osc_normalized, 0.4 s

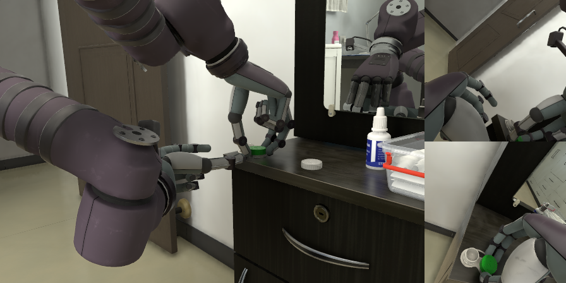R 655 -395 638, 9 4 -100, 83 -56 5, 22, tips 16 23 140, 24 61 141, 6 59 140, -9 37 58, -23 35 52. L 600 -355 637, 94 -35 0, -35 -94 0, 47, tips 15 2 139, 15 -85 141, 7 -35 80, -9 -32 70, -22 -32 62. Camera 92 -680 789, 81 54 -21, 55 -84 -4

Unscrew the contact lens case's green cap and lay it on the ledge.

[0.000, 0.000, 0.000, 0.000, 0.000, 0.000, 0.51, -0.012, -0.113, 0.019, 0.016, 0.079, 0.015, 0.002, 0.057, 0.020, 0.000, 0.000, 0.000, 0.000, 0.000, 0.000, 0.000, 0.000, 0.000, 0.000, 0.000, 0.000, 0.18, 0.000, 0.000, 0.000, 0.000, 0.000, 0.000, 0.000, 0.000, 0.000, 0.000, 0.000, 0.000, 0.000, 0.000, 0.000]
